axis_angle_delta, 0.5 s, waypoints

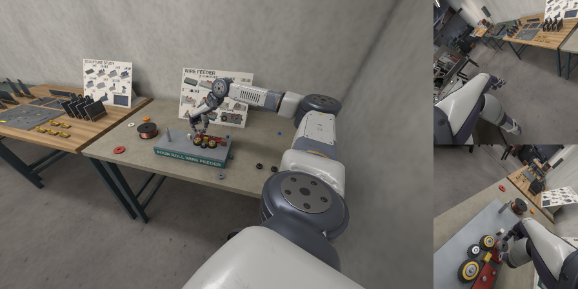R 509 -506 101, 0 0 -100, 91 42 0, 13, tips 15 27 124, 16 65 125, 6 45 63, -10 43 56, -22 42 51. L 515 366 574, 0 0 -100, -100 0 0, 96, tips 15 12 123, 21 -106 124, 4 -106 125, -13 -107 122, -28 -104 102. Base. Head -55 40. Camera 100 -69 507, 45 -63 -64, -81 -58 0

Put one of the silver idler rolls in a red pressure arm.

right position: 0.0 0.0 -1.0; rotation: 0.96 -0.28 0.00 1.6; gripper: 0.0; thumb: 0.2 2.2 -0.8; index: 0.3 -2.1 -0.8; middle: 0.0 0.0 0.1; ring: -0.1 0.0 0.1; little: 0.0 0.0 0.0
left position: 0.0 0.0 0.0
base: 0.0 0.0 0.0
head: 0.1 -0.1
